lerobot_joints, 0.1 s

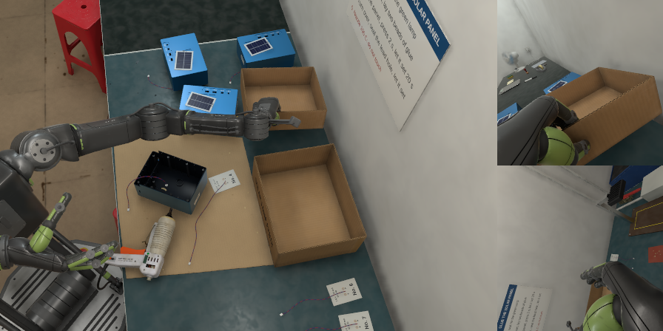R joints 104 19 -56 125 -129 77 -2, 368 118 1296, 19 98 10, 90 -13 -41, 96, tips 15 -12 123, 21 106 124, 4 106 125, -13 107 122, -28 104 102. L joints 41 60 -13 59 4 -93 96, 415 767 896, 14 31 -94, 50 -84 -20, 0, tips 16 -41 123, 21 -56 125, 4 -53 124, -12 -50 121, -27 -51 109. Torso joints 348. Camera 756 -16 2083, -24 44 -87, 84 54 4
{"right_j1.pos": 103.7, "right_j2.pos": 18.9, "right_j3.pos": -56.4, "right_j4.pos": 124.9, "right_j5.pos": -129.5, "right_j6.pos": 76.6, "right_j7.pos": -1.6, "right_grip.pos": 100, "right_thumb_x.pos": 14.9, "right_thumb_y.pos": -12.0, "right_thumb_z.pos": 123.1, "right_index_x.pos": 21.1, "right_index_y.pos": 105.6, "right_index_z.pos": 124.2, "right_middle_x.pos": 3.9, "right_middle_y.pos": 106.3, "right_middle_z.pos": 125.3, "right_ring_x.pos": -12.6, "right_ring_y.pos": 106.7, "right_ring_z.pos": 121.6, "right_little_x.pos": -28.2, "right_little_y.pos": 104.3, "right_little_z.pos": 102.2, "left_j1.pos": 41.5, "left_j2.pos": 60.4, "left_j3.pos": -13.1, "left_j4.pos": 59.3, "left_j5.pos": 3.5, "left_j6.pos": -93.1, "left_j7.pos": 95.6, "left_grip.pos": 0, "left_thumb_x.pos": 16.0, "left_thumb_y.pos": -40.9, "left_thumb_z.pos": 123.1, "left_index_x.pos": 21.3, "left_index_y.pos": -55.6, "left_index_z.pos": 125.5, "left_middle_x.pos": 3.8, "left_middle_y.pos": -52.7, "left_middle_z.pos": 124.1, "left_ring_x.pos": -12.3, "left_ring_y.pos": -49.7, "left_ring_z.pos": 121.3, "left_little_x.pos": -27.2, "left_little_y.pos": -51.4, "left_little_z.pos": 109.2, "t1.pos": 348.4}

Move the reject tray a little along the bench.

{"right_j1.pos": 103.8, "right_j2.pos": 18.9, "right_j3.pos": -56.4, "right_j4.pos": 124.9, "right_j5.pos": -129.5, "right_j6.pos": 76.6, "right_j7.pos": -1.6, "right_grip.pos": 100, "right_thumb_x.pos": 14.9, "right_thumb_y.pos": -12.0, "right_thumb_z.pos": 123.1, "right_index_x.pos": 21.1, "right_index_y.pos": 105.6, "right_index_z.pos": 124.3, "right_middle_x.pos": 3.9, "right_middle_y.pos": 106.3, "right_middle_z.pos": 125.3, "right_ring_x.pos": -12.6, "right_ring_y.pos": 106.7, "right_ring_z.pos": 121.6, "right_little_x.pos": -28.2, "right_little_y.pos": 104.3, "right_little_z.pos": 102.2, "left_j1.pos": 24.6, "left_j2.pos": 68.1, "left_j3.pos": -6.5, "left_j4.pos": 73.3, "left_j5.pos": 10.7, "left_j6.pos": -91.2, "left_j7.pos": 95.1, "left_grip.pos": 0, "left_thumb_x.pos": 16.0, "left_thumb_y.pos": -62.2, "left_thumb_z.pos": 113.8, "left_index_x.pos": 19.6, "left_index_y.pos": -38.6, "left_index_z.pos": 118.1, "left_middle_x.pos": 4.3, "left_middle_y.pos": -47.6, "left_middle_z.pos": 121.2, "left_ring_x.pos": -11.8, "left_ring_y.pos": -46.7, "left_ring_z.pos": 119.9, "left_little_x.pos": -27.0, "left_little_y.pos": -51.4, "left_little_z.pos": 109.2, "t1.pos": 348.4}
